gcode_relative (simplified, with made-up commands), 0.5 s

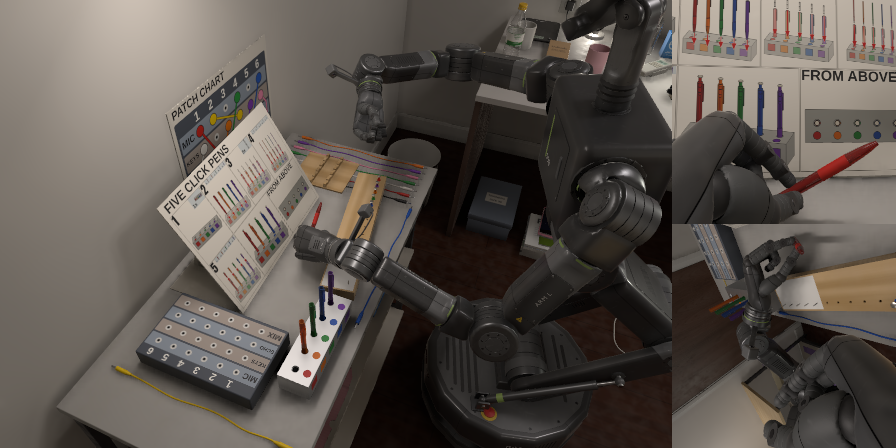R 488 -61 1047, -37 87 32, 22 41 -88, 4, tips 15 33 124, 16 61 125, 6 43 75, -10 40 66, -21 39 60. L 617 87 827, 21 -69 -69, -96 -1 -28, 0, tips 15 -37 125, 16 -56 126, 6 -44 67, -10 -42 59, -22 -41 53. Base. Camera 441 916 1695, 10 -71 -70, -99 -14 0

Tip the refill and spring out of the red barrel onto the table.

T1 G91 G1 X-0.1 Y0.0 Z0.0 A0.0 B0.0 C0.0 S4.3
T2 G91 G1 X-0.6 Y-4.1 Z-3.7 A5.8 B-1.3 C-0.1 S0.0
